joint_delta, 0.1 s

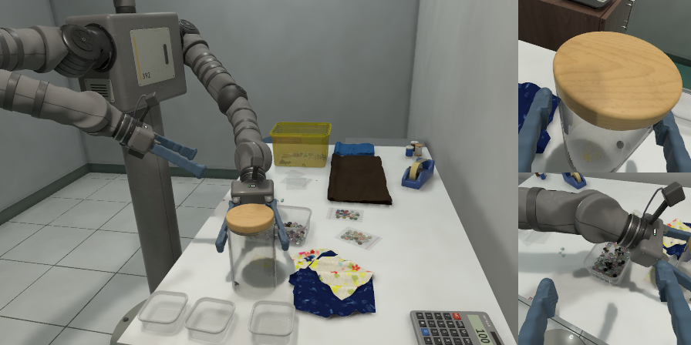R joints 31 99 -61 140 -134 12 21, 408 -270 237, 60 56 -57, 68 -73 0, 120. L joints 55 -19 -76 38 -110 21 -34, 602 -368 106, 36 -81 -46, -91 -41 0, 124. Camera 941 -994 558, -41 83 -37, 90 43 -5

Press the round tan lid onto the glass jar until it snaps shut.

R500500501500501500499500 L501579477636396525624500
